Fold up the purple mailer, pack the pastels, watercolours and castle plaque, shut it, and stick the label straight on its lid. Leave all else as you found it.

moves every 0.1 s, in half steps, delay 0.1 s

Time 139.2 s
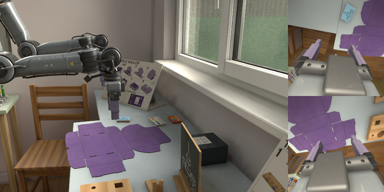C516 R469582479500600500522500402094e380534463 L446577580500600500522500402094e356533579

hold
R500494500 L500494500
R500482500e500482500 L500482500e500482500
R500470500e500466500 L500470500e500466500
R502468499e500464500 L502468499e500464500
R500480500e500478500 L500480500e500478500
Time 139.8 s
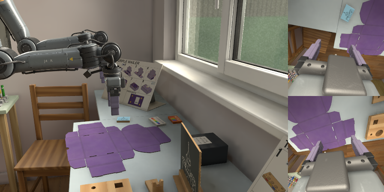C516 R469577479500600500522500402094e380528463 L446571580500600500522500402094e356527579

hold
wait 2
R500500500
hold
B503499499
B511496494
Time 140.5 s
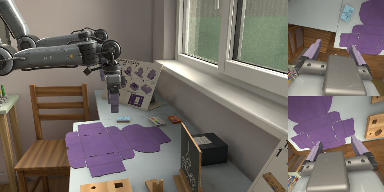C516 R469576479500600500522500402094e380527463 L446570580500600500522500402094e356526579

B523492486
B536487479
B547483473
B554480469
B557479467
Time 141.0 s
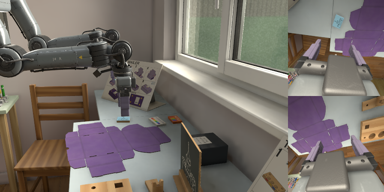C516 R484576467500600500515500401094e397527455 L469570569500600500515500401094e383526573

B556479468
B553480469
B546483473
B537486478
B526491485
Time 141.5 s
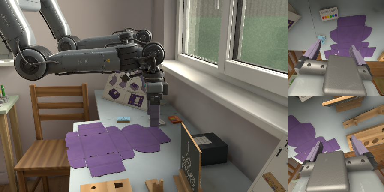C516 R508576443500600500503500400094e419527443 L505570546500600500503500400094e418526561

B513496492
hold
hold
hold
hold
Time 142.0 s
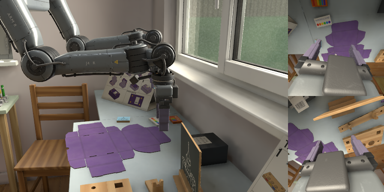C516 R511576439500600500501500400094e421527442 L509571542500600500501500400094e421526560

hold
hold
R492502503500500500460 L494504502500500500460
R461514511500496500460 L463520508500496500460
R424528519500492500460 L425540517500490500460
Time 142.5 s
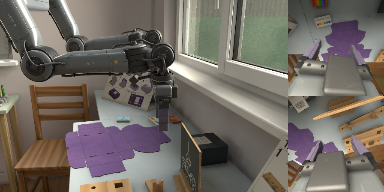C516 R510576440500600500501500400094e417528442 L509571543500600500501500400094e418528560

R401538525500490500500 L403552520500488500500
R403538524500488500460 L405552519500488500460
R411534524500488500460 L413548519500488500460
R411534524500490500460 L413548519500488500460
R407534525501490502460 L409550518501488502460
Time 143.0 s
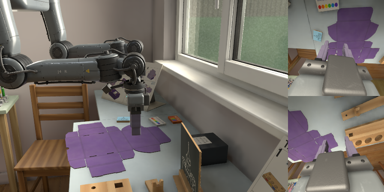C516 R485586446501600500512500401054e392533442 L484584548500600500513500401033e393533566

R405534524501490502460 L410550520501488502500
R406534523500490500460 L412550519500488500500
R409536524500490500470 L412552519500488500500
R409536524500490500500 L419560517500490500500
R411536524500490500500 L433570514500490500500
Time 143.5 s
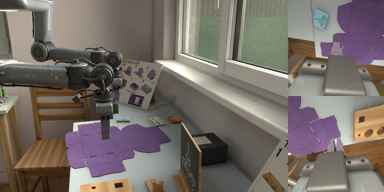C516 R462594452500600500520500402001e372531440 L462597552500600500523500403000e374532569

R416546520500490500500 L458586508500488500500
R428560518500490500500 L484590503500488500500
R458578512500490500500 L500556500
R485586505502490499500
R497556503 L501500502
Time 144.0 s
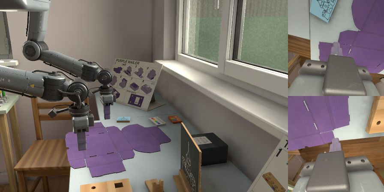C516 R441612456500600499530499405000e359527434 L452617554500600500532500405000e368531565

R501518502
hold
hold
R500528500 L501528502
R498554501 L501552502
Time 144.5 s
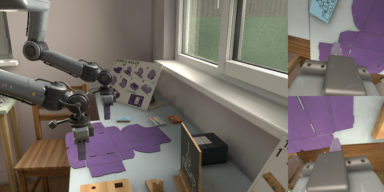C516 R441617457500600500532500405000e361528435 L452618554500600500532500405000e369531565

R498548501 L502548499
R500530500 L501532497
R500516500 L500516500
R499506498 L504504499
R502500493500506500500 L520500491500504500500
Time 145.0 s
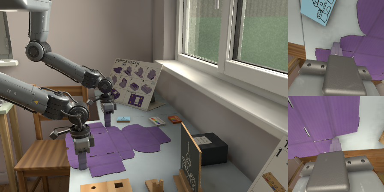C516 R441627457500600500532500405000e364529436 L452627554500600500532500405000e372532564

R502500489498512501500 L541500484500510500500
R511500494498514501500 L563500485499514498500
R520498504500512500500 L568500494499514498500
R515500508500508500500 L543498502
L512500504500504500500
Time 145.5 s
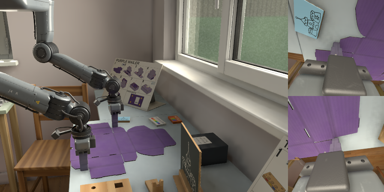C516 R444627456500600500522500403000e366530438 L465627552500600500522500403000e384533564

R496504501 L496504499
R498504501 L496506499
R500504500 L500504500
hold
hold
R500500500 L500474500
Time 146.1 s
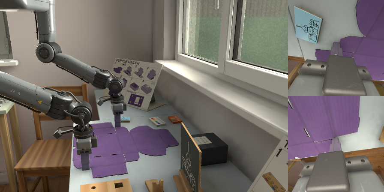C516 R444627457500600500522500402000e366530438 L465627552500600500521500402000e384533564

R500496500 L498450494500500500540
L483460461500498500540
L466486425500498500540
L457498405500500500540
L460498406500500500540
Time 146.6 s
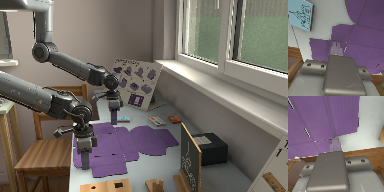C516 R444627457500600500522500402000e366530438 L459620539500600500522500402015e379533564

L463498409500500500540
L461502410500500500540
L464518419500500500540
R497500499 L472534436500500500536
R489500491 L483538461
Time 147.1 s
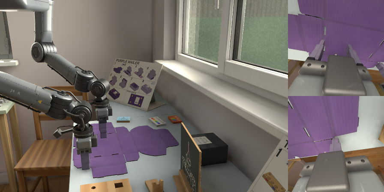C516 R444627457500600500522500402000e366530438 L450622518500600501522501402080e379533561

R478502486502498499500 L489534487
R480504496 L496520499
R491504511500500500500 L496514501
R498500513
R497498509
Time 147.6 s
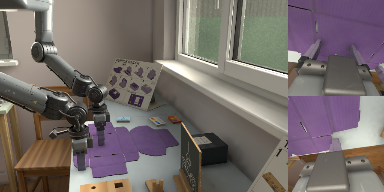C516 R440627456500600500522500402000e363529437 L449626514500600500522500402093e381532558

R497490509
R498482511
R495470516
R494462525
R492456539
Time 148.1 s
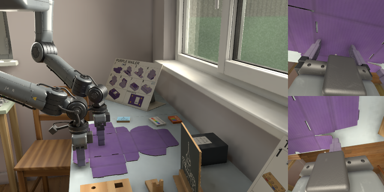C516 R440621458500600499522499403000e361528436 L449626514500600500522500402093e381532558

R488456553
R484468573
R481486589
R481510580
R482530567
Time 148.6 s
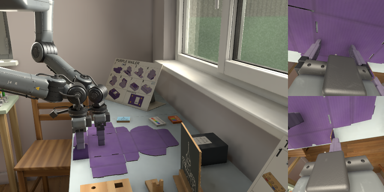C516 R436615476500600500522500403000e364528432 L449626514500600500522500402093e381532558

R487550551
R491560530
R496540512
R499506498
R497506497500500500510 L499500498
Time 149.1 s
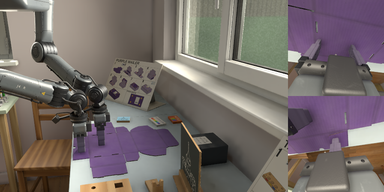C516 R434624483500600500522500403000e367530437 L449626514500600500522500402093e381532557

R497504499500500500505
hold
hold
hold
R501504502 L499508503
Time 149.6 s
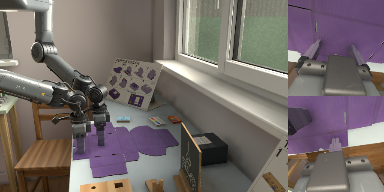C516 R434625483500600500522500403000e367530437 L449626514500600500522500402094e381532558

R501506502 L497514503
R501506502 L496516506500498500500
hold
hold
R504468482
R509432459
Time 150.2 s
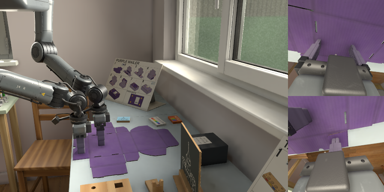C516 R434622482500600500522500403000e366530436 L449626514500600500522500402094e381532557

R512420437
R522430434
R555458456
R588488485
R604502503
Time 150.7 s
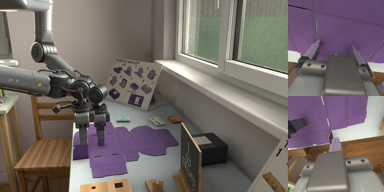C516 R447608470500600500522500403000e367530435 L449626514500600500522500402094e381532557

R604504503
R602504502
R602508502
R595520493
R585536484
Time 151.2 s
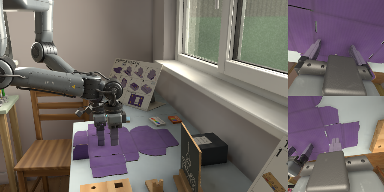C516 R475611470500600500522500403000e391533445 L449626514500600500522500402094e381532557

R573556473
R561564469
R533558478
R507546496
R495528510
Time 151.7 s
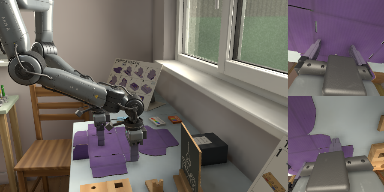C516 R488626465500600500522500403000e408531448 L449626514500600500522500402094e381532557

R495510516
R496502514
R495500510
R495492510
R496482512
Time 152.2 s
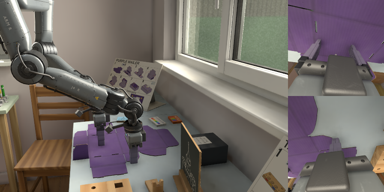C516 R487626467500600499522499402000e408531449 L449626514500600500522500402094e380532558

R494472519
R492464526
R488458540
R485458556
R479470577
